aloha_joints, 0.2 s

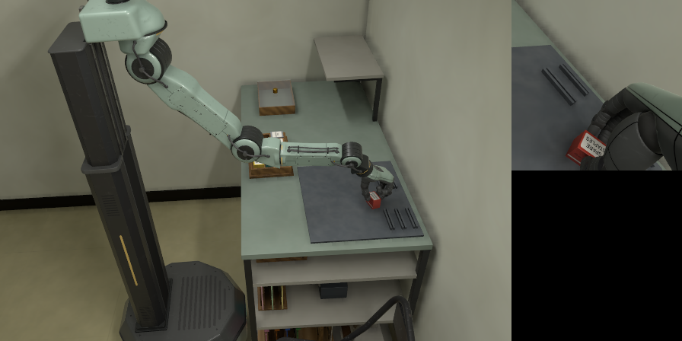R joints 10 38 53 18 -58 -31, 805 -57 53, 0 0 -100, 96 28 0, 29, tips 20 31 149, 30 80 150, 8 79 150, -14 49 79. Torso joints 716. Base. Camera 359 -1313 1178, 1 79 -61, 100 -5 -5
[0.176, 0.661, 0.929, 0.316, -1.015, -0.546, 0.25, 0.020, 0.031, 0.149, 0.030, 0.080, 0.150, 0.008, 0.079, 0.150, -0.014, 0.049, 0.079, 0.716, 0.000, 0.000, 0.000]

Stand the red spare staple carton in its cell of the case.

[0.176, 0.662, 0.931, 0.315, -1.018, -0.544, 0.10, 0.020, 0.042, 0.147, 0.031, 0.077, 0.149, 0.008, 0.075, 0.149, -0.014, 0.049, 0.075, 0.716, 0.000, 0.000, 0.000]
